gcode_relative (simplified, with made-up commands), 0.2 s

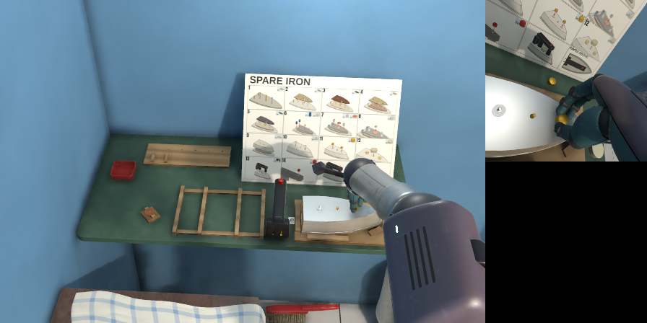R 390 -271 922, 0 1 -100, 44 -90 -1, 10, tips 16 34 124, 24 58 125, 6 60 125, -10 41 57, -21 40 52. Base. Camera -202 623 2014, 56 -48 -67, -66 -75 0

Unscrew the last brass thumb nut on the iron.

G91 G1 X0.4 Y-0.2 Z0.0 A-0.1 B-0.1 C9.5 S0.0
